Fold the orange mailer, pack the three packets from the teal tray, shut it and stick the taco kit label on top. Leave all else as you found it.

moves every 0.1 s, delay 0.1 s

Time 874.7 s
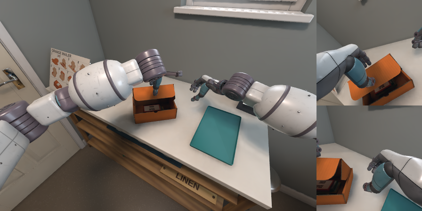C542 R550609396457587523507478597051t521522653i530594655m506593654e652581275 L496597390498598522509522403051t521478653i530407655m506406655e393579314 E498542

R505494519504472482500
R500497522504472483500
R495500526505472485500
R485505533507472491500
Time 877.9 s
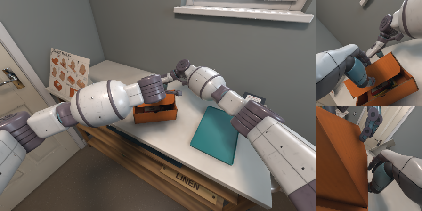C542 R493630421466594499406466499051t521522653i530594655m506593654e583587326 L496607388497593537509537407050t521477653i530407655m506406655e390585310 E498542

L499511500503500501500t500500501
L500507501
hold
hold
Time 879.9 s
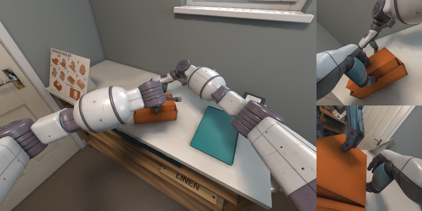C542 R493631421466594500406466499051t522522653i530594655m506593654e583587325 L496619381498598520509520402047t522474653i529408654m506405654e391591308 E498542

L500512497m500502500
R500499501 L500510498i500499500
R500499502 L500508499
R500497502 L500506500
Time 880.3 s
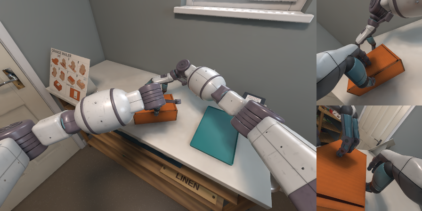C542 R493630421466594500406466499051t522522653i530594655m506593654e583587326 L497624380499598517509517402052t521478653i530406654m506405654e391592307 E498542

R501496503
R501495504 L500499500
R501494504 L500493500501500500500
R501493504 L500486501503500501500
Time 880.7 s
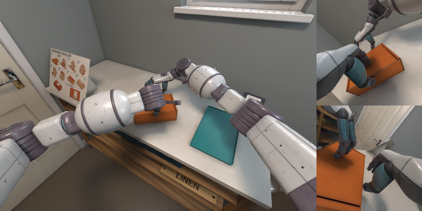C542 R493628422466594500406466499051t522522653i530594655m506593654e582586326 L497624380499598517509517402051t521478653i530406654m506407654e391593307 E498542

R501493504 L499482502503500501500i500501500m500499500
R500496503 L500487501
R500499501
hold
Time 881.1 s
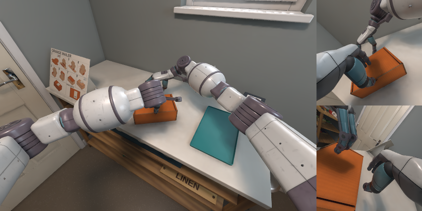C542 R494626424466594500406466499051t522522653i530594655m506593654e581584327 L497619380498598520509521402051t521478653i530406654m506406654e391591308 E498542

hold
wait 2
R499500499
hold
hold
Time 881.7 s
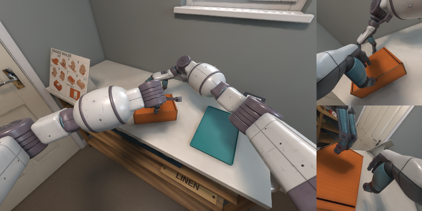C542 R493626424466594500406466499051t522522653i530594655m506593654e581584327 L497619380498598520509521403051t521478653i530407654m506406654e391591308 E498542

hold
R521479504500504500500t500503500i500496500m500497500 L492491501500503500500t500497500i500503500m500503500e489491498
R542461507499509499500t500505500i500495500m500495500 L484482503499507500500t500493500i500506500m500506500e479484495
R555464500499518497500i500495500e557497480 L485483506498512501500t500490500i500509500m500510500e476483492
R556481490498525496500t500504500i500495500m500495500 L489494509498516502500t500489500i500511500m500511500e478487491
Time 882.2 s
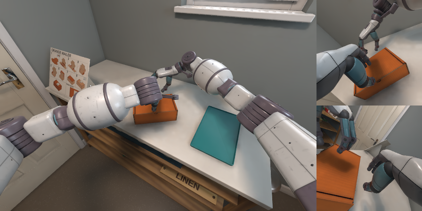C542 R503617425467594501406467505046t522525653i530591655m506591654e590581325 L493614381499598520504520402046t522475653i530409654m506409654e387587306 E498542

R558490487498529496500t500503500i500495500m500495500 L491498512498518502500t500490500i500511500m500511500e479488491
R557489488498530496500t499503500i500495500 L492497513497519501500t500491500i500504500m500505500
R555490487498529496500t499504500i500497500 L491498513497519501500t500498500i500504500m500505500
R554492486499529497500t500502500 L490499513497519501500t500498500i500503500
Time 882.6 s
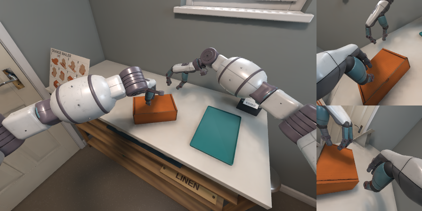C542 R527611421476597511414474545036t522529653i530585655m506585654e619580311 L489613386500599517478516404021t522463653i530421654m506421654e378581303 E498542

R553494485500529497500t501506499i500495499m500498500 L491498513497519501500t500501500i500501500m500501500
R552497484501529498500t500501500i499500500m500499500 L492498512497519501500t500496499i500503499m500501499
R550500483502530498500i500501500 L492499512497519501500t500499500i500501500m500501500
R549502481503530498500m500501500 L492499513497519501500t500499500m500501500
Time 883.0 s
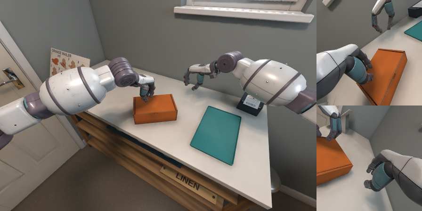C542 R551608415487597519441477577028t522533653i530581654m506583654e640574294 L485612391502599512451511414018t522462653i530423654m506423654e374576302 E498542

R548503481504529498500 L491499513497519501500t500497499i500502499m500501500e499488504
R548504482504529498500 L491498513497519502500t500501500i500500501m500500501e502489505
R548504482504530498500 L492498513497518502500t499500500i500501500m499500500e506492507
R548503482505530498500 L493498513497518501500t500497500i500502500m500501500
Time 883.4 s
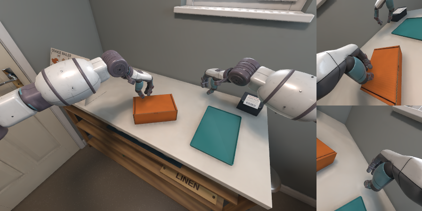C542 R573609407500596527479473594032t521532653i530584655m506584654e652573279 L482611396502600507428506431014t522459652i530425654m506424654e373572303 E498542

R548505482504530498500 L492500512497519502500t500500501i500499500m500499500
R548505483504530497500 L492498512498519502500m500499500
R548505484504531497500e503501493 L492499513497519502500m500499500
R545505484503529497500 L493500512497517502500
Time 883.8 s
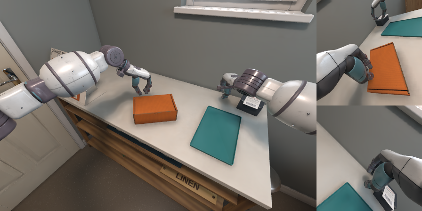C542 R595610399515594531521466592032t521532653i530584655m506584654e657574270 L478611401501600503411503454015t521459653i530425654m506424654e378570307 E498542

R528503491501518498500 L496499508498511501500
R509503497
R501501500
hold
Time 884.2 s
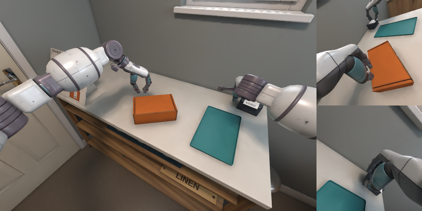C542 R607612395524592529544463582032t521532653i530584655m506584654e657575268 L476611404501600500405500470016t521460653i530424655m506424654e383570311 E498542

hold
L500500500
hold
R500501501
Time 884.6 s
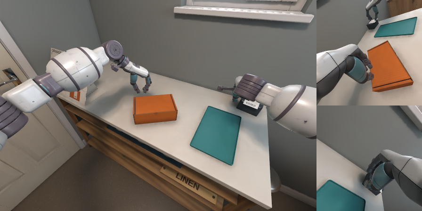C542 R608612395525592529544463582032t521532653i530584655m506584654e657575269 L476610404500600500405500470016t521460653i530424655m506424654e384570311 E498542

R500501500
hold
hold
hold
R507508493508504494500
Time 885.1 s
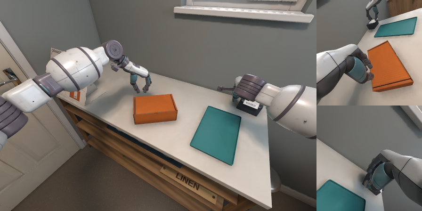C542 R608612395525593528544463582032t521532653i530584655m506584654e657575269 L476610404500600500405500470016t521460653i530424655m506424654e383570311 E498542

R514516485517507488500
R516521481520508486500
R517520481520508486500
R517520482520508486500
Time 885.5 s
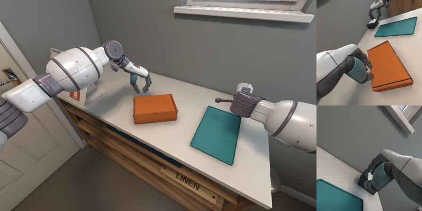C542 R613616390540581543544442569032t521532653i530584655m506584654e658579264 L476610404500600500405500470016t521460653i530424655m506424654e383570311 E498542

R517521484519508486500e496518495
R522523490516507489500e496514497
R526522497511505492500
R519513500506502495500
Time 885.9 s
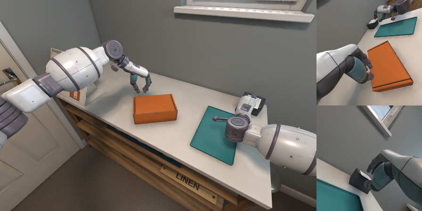C542 R622624384558558557537419545032t521532653i530584655m506584654e657585260 L476610404500600500405500470016t521460653i530424655m506424654e383570311 E498542

R507506499
hold
hold
hold
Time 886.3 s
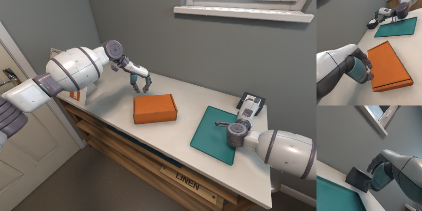C542 R627627385562553559534415540032t521532653i530584655m506584654e657587260 L476610404500600500405500470016t521460653i530424655m506424654e383570311 E498542

hold
hold
R500499500
hold
hold
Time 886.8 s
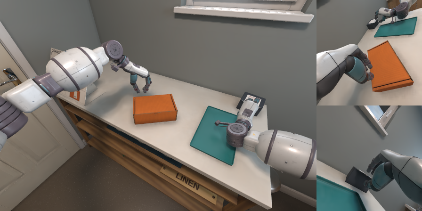C542 R627627385562553558535415540032t521532653i530584655m506584654e657587260 L476610404500600500405500470016t521460653i530424655m506424654e383570311 E498542

hold
R504500505t500504500i500497500m500497500
R508500509t500505500i500495500m500495500
R509500511t500505500
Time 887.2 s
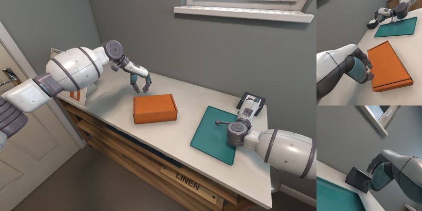C542 R628627386562553558534415540029t521533653i530583655m506583654e657587260 L476610404500600500405500470016t521460653i530424655m506424654e383570311 E498542

R508500510t500504500i500495500m500495500
R508500510500499500500t500504500i500495500m500495500
R508500509t500504500i500495500m500495500
R505499505t500504500i500495500m500495500
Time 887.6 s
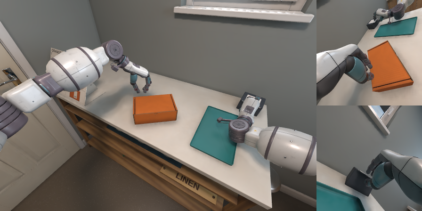C542 R632627390562553559534415540017t522539653i530576655m506577654e657587261 L476610404500600500405500470016t521460653i530424655m506424654e383570311 E498542

R501500502t500504500i500495500m500495500
Rt500504500i500495500m500495500
Rt500504500i500495500m500495500
Rt500504500i500495500m500495500
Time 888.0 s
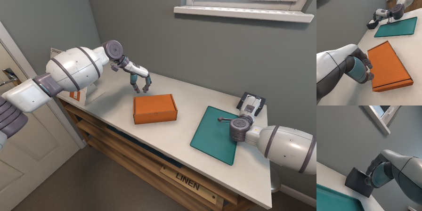C542 R633627391561553559534415540007t522543653i530571655m506571654e657587261 L476610404500600500405500470016t521460653i530424655m506424654e383570311 E498542

Rt500504500i500499500m500495500
Rt500505500m500496500
Rt500503499i500496499m500499499
Rt500506498i500494498m500498498
Rt501509496i499492497m500497497
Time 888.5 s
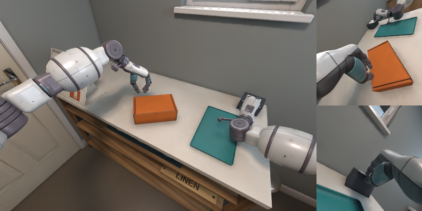C542 R633627391561552559534415540002t522546654i530569655m506568656e657587261 L476610404500600500405500470016t521460653i530424655m506424654e384570311 E498542

hold
Rm500496498
R500500500i500493498
R501499500
